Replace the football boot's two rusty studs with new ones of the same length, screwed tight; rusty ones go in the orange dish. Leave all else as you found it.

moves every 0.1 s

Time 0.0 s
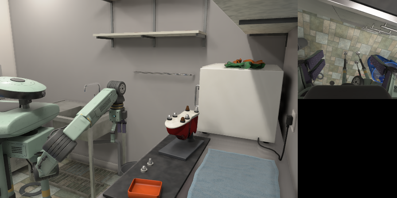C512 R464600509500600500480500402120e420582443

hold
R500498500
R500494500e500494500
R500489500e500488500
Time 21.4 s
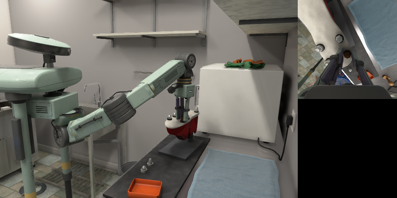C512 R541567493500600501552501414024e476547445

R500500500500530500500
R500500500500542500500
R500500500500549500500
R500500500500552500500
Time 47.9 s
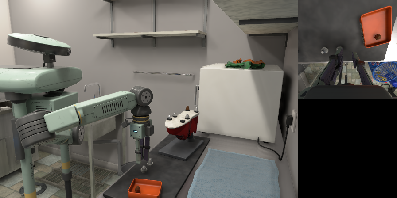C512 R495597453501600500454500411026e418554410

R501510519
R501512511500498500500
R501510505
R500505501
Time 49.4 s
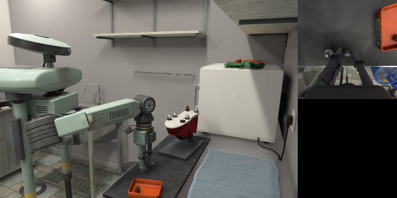C512 R498608459500600500455500411026e423558409

R500508500
R500505500
hold
R500500500
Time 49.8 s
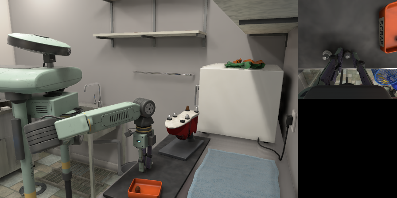C512 R497610459500600500455500410026e423559409

R500499500501500500473
hold
R500500500
hold
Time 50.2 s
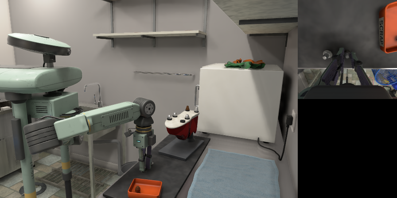C512 R497610459500600501455501410017e423559408

hold
hold
hold
hold
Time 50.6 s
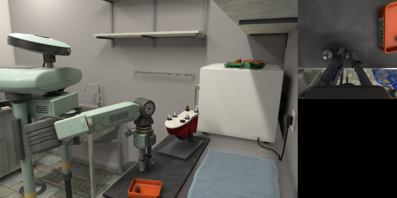C512 R497610459500600501455501410017e423559408

hold
hold
R500490500
R501479501499499500500
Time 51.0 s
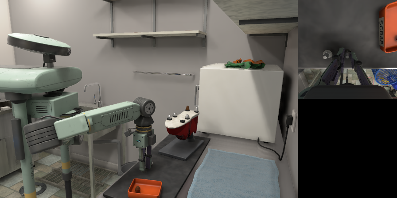C512 R498609459500600501455501410016e423558409

R505469504500496501500e507484507
R509462507500491501500e513482509
R514455511500487500500
R516451513500484500500
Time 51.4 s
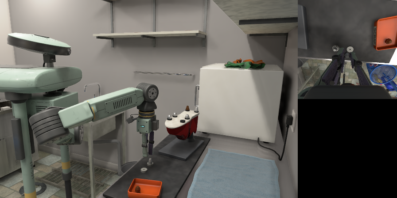C512 R501593462500600500466500406016e428552412

R517450514500483500500
R518450515500482500500
R520452516499482500500e529480522
R523454518499482500500e531480526
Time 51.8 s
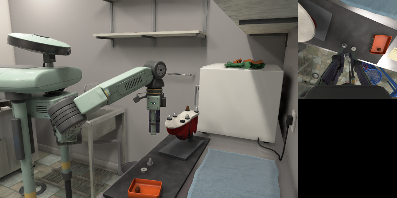C512 R509572468500600500491500400016e440544420

R529461523500481500500e536484529
R535471528500480499500
R539483531500480499500
R539493532499482499500
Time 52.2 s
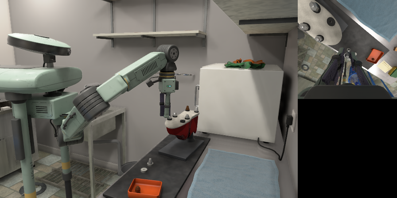C512 R522559479499600501519501402016e457539433

R537499529500485499500
R533501526500487499500
R526503520500490499500e521500523
R521504517500492499500e516500519
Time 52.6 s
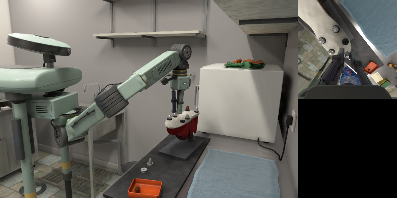C512 R536558489499600500538501407016e470540445

R515506511500494499500e511502512
R510507507500495500500
R505505503
hold
